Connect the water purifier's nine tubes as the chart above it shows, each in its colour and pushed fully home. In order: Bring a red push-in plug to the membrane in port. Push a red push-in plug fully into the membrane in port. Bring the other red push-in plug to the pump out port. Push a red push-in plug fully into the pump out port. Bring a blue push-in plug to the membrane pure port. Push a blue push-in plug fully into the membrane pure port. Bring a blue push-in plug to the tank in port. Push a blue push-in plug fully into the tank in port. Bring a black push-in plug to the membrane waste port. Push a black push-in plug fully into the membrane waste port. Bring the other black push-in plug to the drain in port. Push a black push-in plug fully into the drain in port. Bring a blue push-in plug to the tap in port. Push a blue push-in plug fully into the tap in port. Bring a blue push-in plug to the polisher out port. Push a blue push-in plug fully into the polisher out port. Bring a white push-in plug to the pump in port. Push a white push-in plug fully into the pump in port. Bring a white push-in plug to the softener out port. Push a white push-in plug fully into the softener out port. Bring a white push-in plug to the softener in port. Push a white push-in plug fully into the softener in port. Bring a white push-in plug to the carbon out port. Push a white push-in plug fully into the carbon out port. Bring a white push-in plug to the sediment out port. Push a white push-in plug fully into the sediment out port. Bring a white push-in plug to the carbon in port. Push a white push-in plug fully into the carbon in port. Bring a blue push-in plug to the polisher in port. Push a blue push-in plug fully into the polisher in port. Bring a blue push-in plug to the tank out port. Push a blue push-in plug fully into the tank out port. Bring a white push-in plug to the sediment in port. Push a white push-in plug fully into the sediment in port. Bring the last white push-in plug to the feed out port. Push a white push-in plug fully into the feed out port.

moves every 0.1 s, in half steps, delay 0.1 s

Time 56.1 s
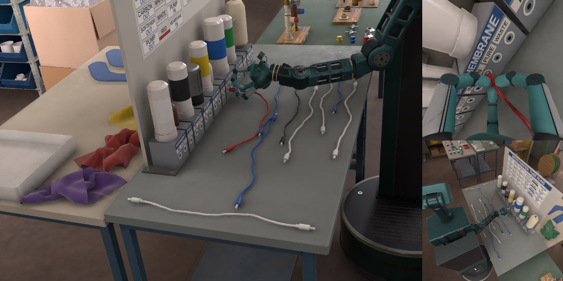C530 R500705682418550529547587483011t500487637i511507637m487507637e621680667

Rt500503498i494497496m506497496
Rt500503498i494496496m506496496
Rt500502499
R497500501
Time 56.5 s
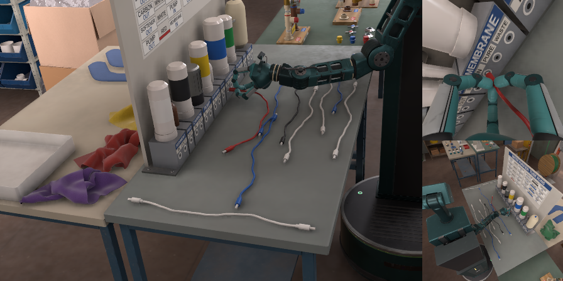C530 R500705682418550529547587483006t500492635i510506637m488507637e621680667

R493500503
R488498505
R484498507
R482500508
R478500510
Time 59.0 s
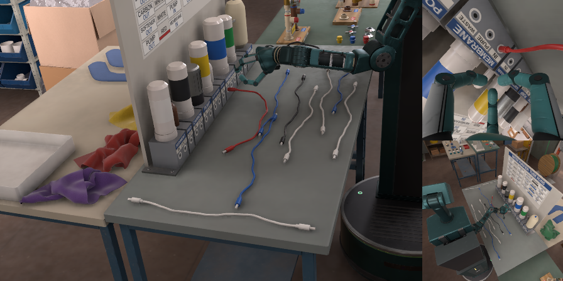C530 R503688678408538509498518402021t500481636i516509637m484509636e620680664

R495490492440524515500
R493492491440524515500
R494496490440524515500
R495494488440526515500
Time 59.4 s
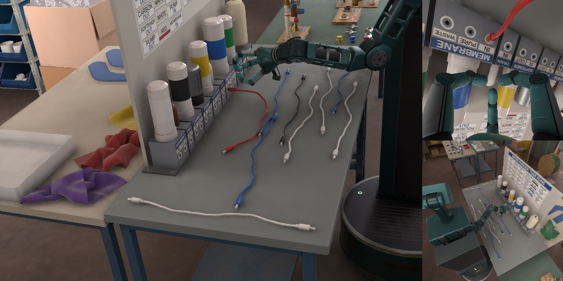C530 R502685676405530511481473406021t500481636i516509637m484509636e617678663

R497496486440526515500
R497498486441526514500
R497500486441526514500
R496502484441528514500
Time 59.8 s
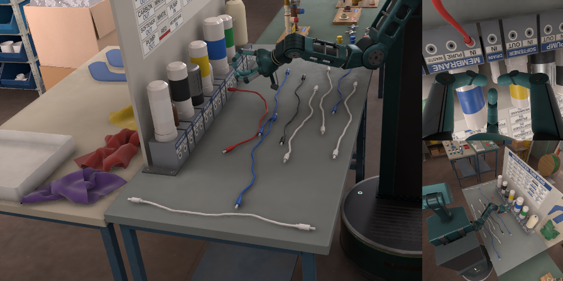C530 R501685674405525517470433432021t500481636i516509637m484509636e613676662

R498506485442528512500
R499508483442528512500
R501510482440530511500
R501510482441530509500
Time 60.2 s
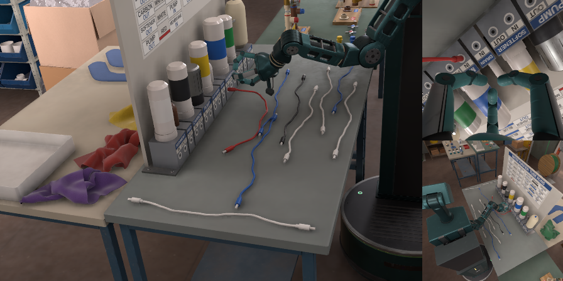C530 R500686671407525526468409474021t500481636i516509637m484509636e611674662

R503512483440530506500
R505514484441530505500
R506514482441532505500
R509514482441532502500
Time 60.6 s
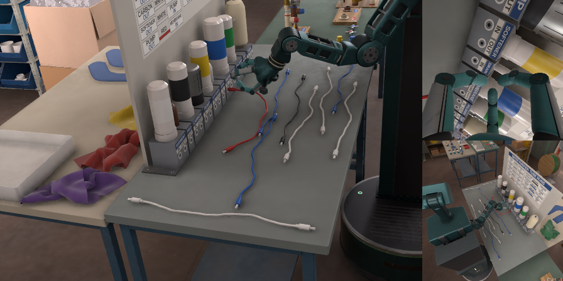C530 R501688668411532534472405517021t500481636i516509637m484509636e609673662

R510514483440532499500
R510512483440532499500
R510512483441532497500
R513512482442532496500
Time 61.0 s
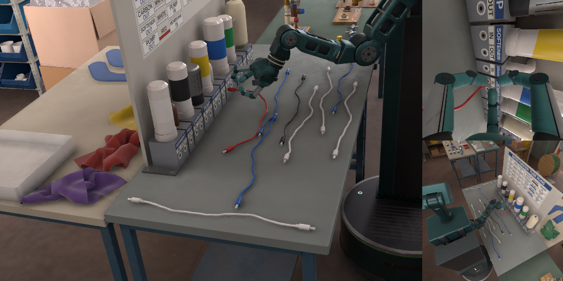C530 R503692663421549537485426566021t500481636i516509637m484509636e608672663

R513512482441530493500
R515512483441530493500
R516508484442532491500
R518508485442532489500
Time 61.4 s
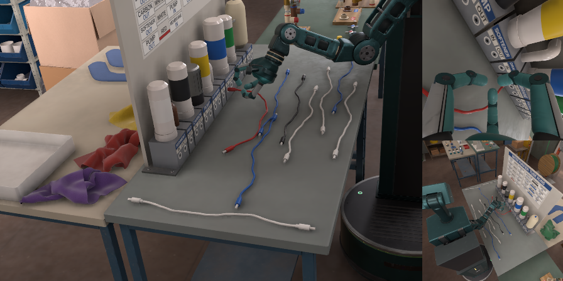C530 R506695659431567529502461592021t500481636i516509637m484509636e608672665

R517508487440530488500
R519508488441530486500
R521506489442530484500
R521506489442528484500
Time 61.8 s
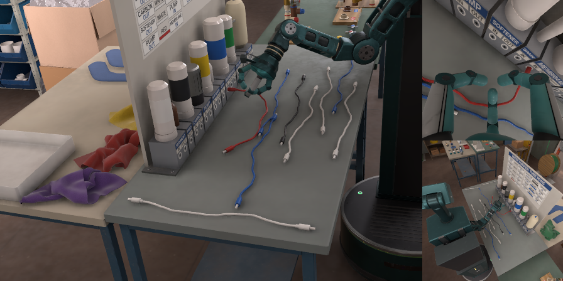C530 R510697656444582511523503597021t500481636i516509637m484509636e609673668

R521506489442528484500
R521506489442528484500
R521508489442528484500
R520510491445526486500
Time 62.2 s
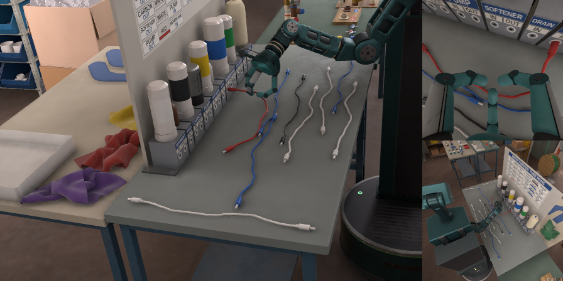C530 R515699652454587485545538581021t500481636i516509637m484509636e612676672

R516508493456522488500
R512506495467514492500
R507504497481508496500
hold
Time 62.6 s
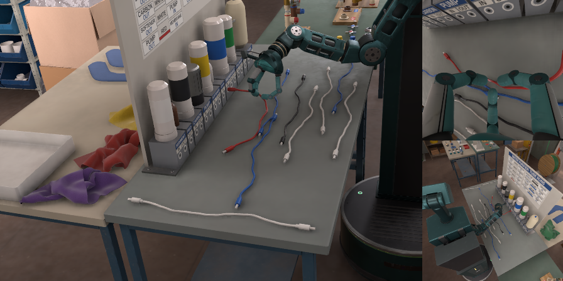C530 R518700650457582463560556557021t500481636i516509637m484509636e618678674

hold
B501500500
B507500499
B520500498
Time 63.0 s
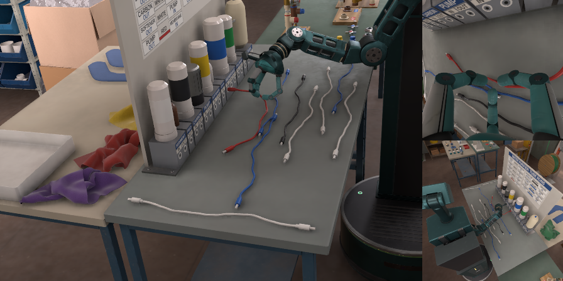C530 R519700650457582461561558554021t500481636i516509637m484509636e618679674

B534500497
B546500496
B555500495
B561500494
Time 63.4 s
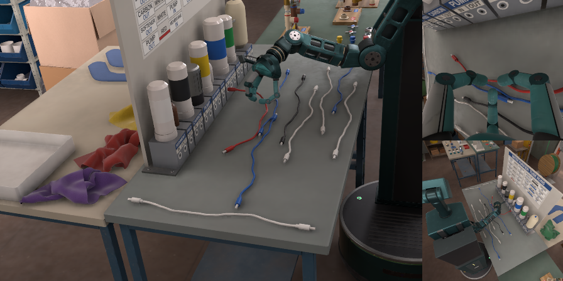C530 R515700639457582462562558554021t500481636i516509637m484509636e614679662

B563500494
B560500493
B554500494
B545500495
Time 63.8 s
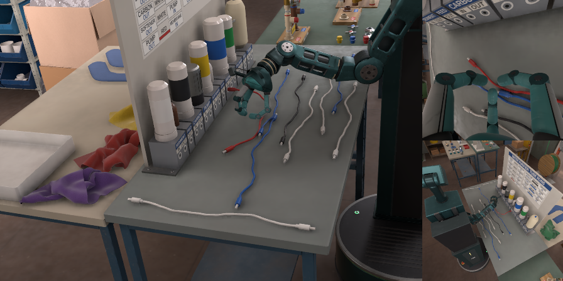C530 R505700616456582463563557553021t500481636i516509637m484509636e605679638

B534500496
B521500498
hold
hold
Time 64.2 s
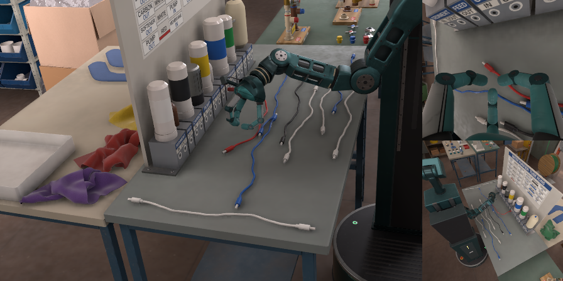C530 R499701603456582464563557552021t500481636i516509637m484509636e600679625

hold
hold
hold
R505502480500496500500
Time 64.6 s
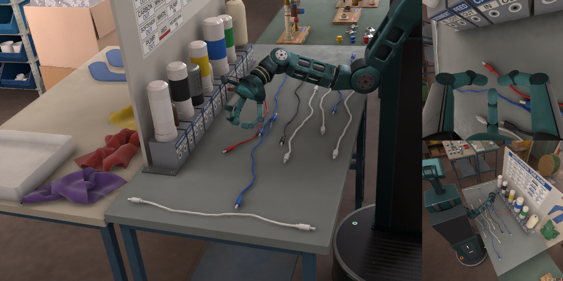C530 R500700604456582463563558552021t500481636i516509637m484509636e600679625

R512502468500492500500
R511502474
hold
hold
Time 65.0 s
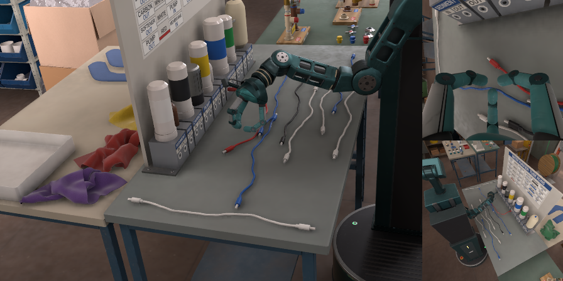C530 R501701599457582462561558554021t500481636i516509637m484509636e601679623

hold
R499500502
hold
R501498503
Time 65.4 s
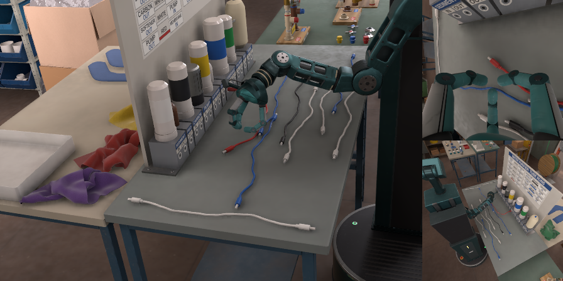C530 R501701599457582462561558554021t500481636i516509637m484509636e601679623

hold
hold
hold
R484512493
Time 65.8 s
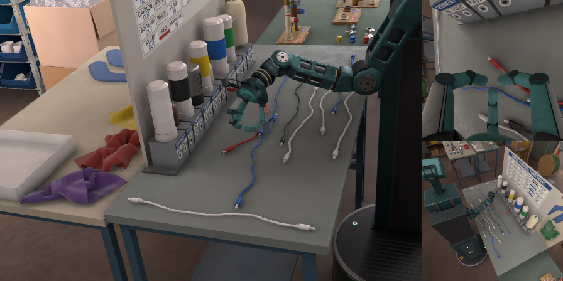C530 R501701599457582462561558554021t500481636i516509637m484509636e601679623

R467524485500502500500
R457536482
R460544481502502501500
R470542487502502501500
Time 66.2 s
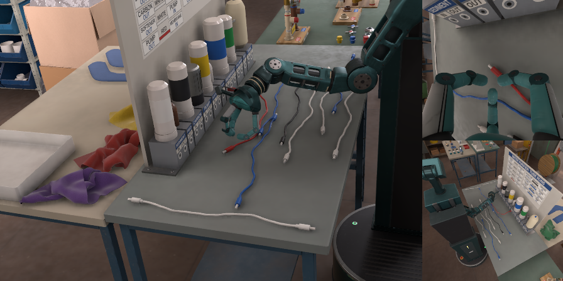C530 R494706597457582462562557554021t500481636i516509637m484509636e596677623

R484536493
R495530497
R498526499500502500500
R498516499
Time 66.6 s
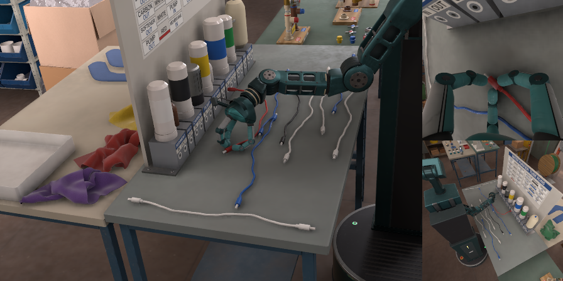C530 R491714595457582463562557554021t500481636i516509637m484509636e593675622

hold
Rm499501501
Ri501501501
Rt500504500i498499501m501499501
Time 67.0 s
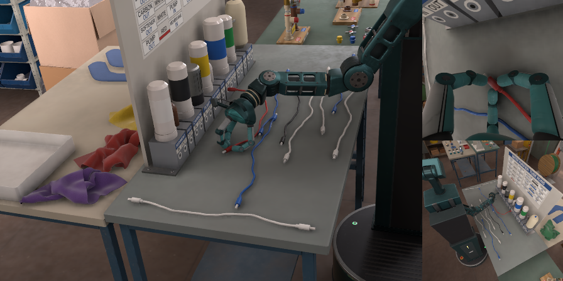C530 R491714595456582463562557553020t500481637i515509636m484509636e593675622

Rt500505500i496498501m503498501
Rt500505500i496498500
Rt500504500i496498500m504498500
Rt500501499i497498498m502499498
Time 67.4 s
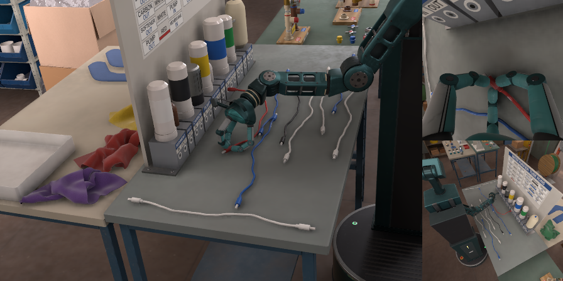C530 R491714595456582463563557553014t500486637i513508637m486508637e593675622

Rt500506495i490494492m509495493
Rt500510492i484491486m516491487
Rt500510492i482490484m518490485
R500506500t500506496i481489483m519489484
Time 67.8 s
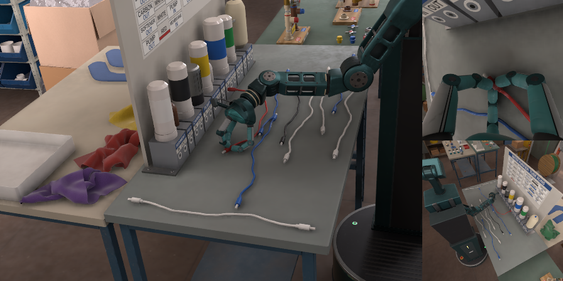C530 R491714595456582463563557553010t500491632i512507637m486508636e593675622

R500490500t500501501i482490484m518490485
R500472500t500497505i483491485m517491486
R500458500t500495506i484492486m516492487
R502458501t500495507i485493487m515493488
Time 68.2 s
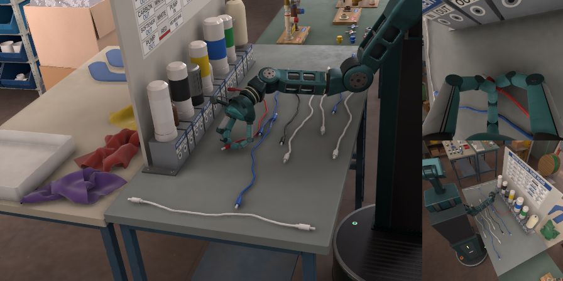C530 R491711595457582463563557553006t500496628i512507636m486508636e593675622

R502472501t500494507i485493487m515493488
Ri485494487m515493487
Rt500497504i484493486m516493486
Rt500499503i483493485m517493486
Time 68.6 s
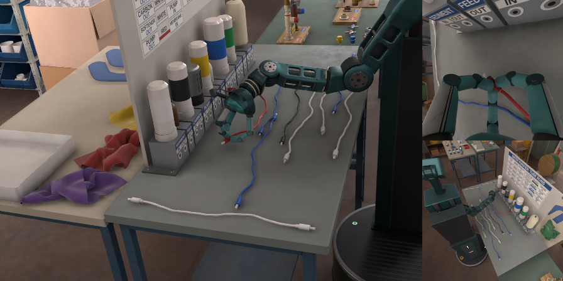C530 R491706595456582463562557553008t500492631i512507637m486508636e593675622

Rt500501501i483493485m517493485
Ri483493485m517493485
R501500498t500501501i483493485m517493485
Ri483493485m517493486
R501500498i483493485m518493485
Rt500500502i482493485m518493485
